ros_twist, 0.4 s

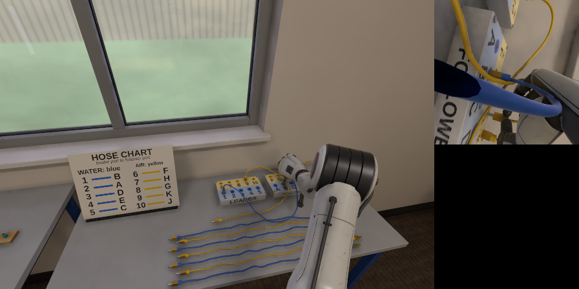R 754 -413 80, 57 -69 -44, 78 63 3, 0, tips 22 52 156, 27 78 159, 9 65 88, -15 62 79, -32 60 72. Base. Camera 28 139 775, 82 -15 -56, -18 -98 0

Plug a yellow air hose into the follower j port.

twist: {linear: {x: 0.000, y: 0.000, z: 0.000}, angular: {x: 0.00, y: 0.00, z: 0.00}}
gripper: {position: 0.000}
thumb: {thumb_x: 0.004, thumb_y: 0.014, thumb_z: -0.010}
index: {index_x: 0.004, index_y: -0.011, index_z: -0.012}
middle: {middle_x: 0.000, middle_y: 0.000, middle_z: 0.000}
ring: {ring_x: 0.000, ring_y: 0.000, ring_z: 0.000}
little: {little_x: 0.000, little_y: 0.000, little_z: 0.000}
cmd_vel: {linear: {x: 0.000, y: 0.000}, angular: {z: 0.000}}
